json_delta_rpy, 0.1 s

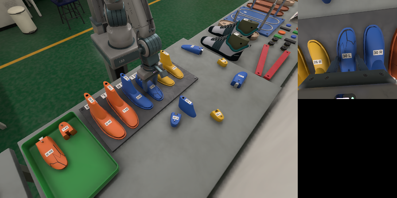R 441 -54 22, 0 0 -100, 14 -99 0, 50. Base. Camera 830 -324 563, -49 33 -81, 57 82 -1

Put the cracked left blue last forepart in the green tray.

{"arm": {"position": {"x": 0.0, "y": 0.0, "z": 1.0}, "grip": 0.37}}
